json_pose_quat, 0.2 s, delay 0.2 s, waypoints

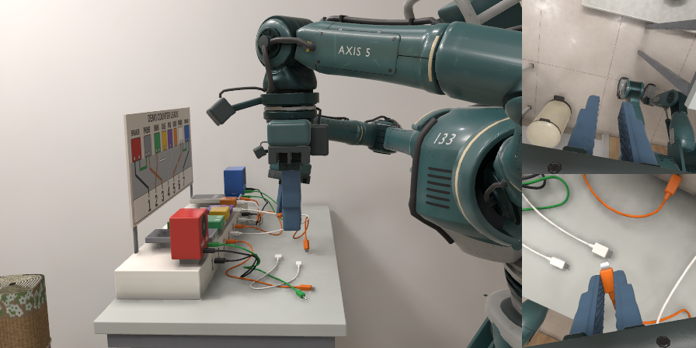R 412 -314 113, 16 12 -98, 62 -79 0, 12. L 365 330 242, 0 0 -100, 0 -100 0, 22. Base. Camera 336 993 392, 10 -99 -14, -100 -9 -3
{"right": {"position": [0.412, -0.314, 0.113], "rotation": [0.033, -0.940, -0.325, -0.096], "gripper": 0.012}, "left": {"position": [0.365, 0.330, 0.242], "rotation": [0.000, 1.000, 0.001, 0.001], "gripper": 0.022}, "base": [0.000, 0.000, 0.000]}

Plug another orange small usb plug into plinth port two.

{"right": {"position": [0.460, -0.276, 0.112], "rotation": [0.012, -0.989, -0.106, -0.105], "gripper": 0.000}, "left": {"position": [0.364, 0.330, 0.242], "rotation": [0.000, 1.000, 0.004, 0.005]}}
